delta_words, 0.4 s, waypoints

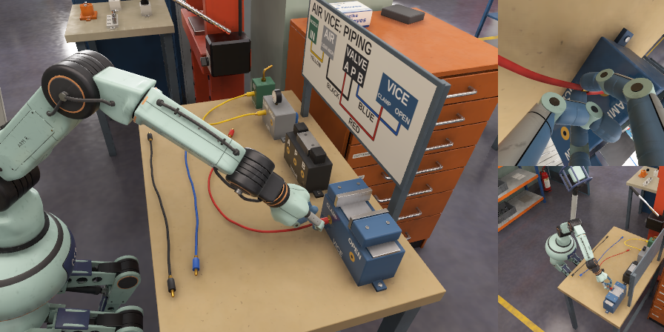R 154 661 576, 59 79 18, 75 -62 23, 16, tips 0 28 101, 9 3 142, -11 3 143. Base. Camera 711, 0 64 76, 100 -1 0

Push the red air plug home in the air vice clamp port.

R right 3 up 2 close 15t500500498i489497494m512499494 B500500500
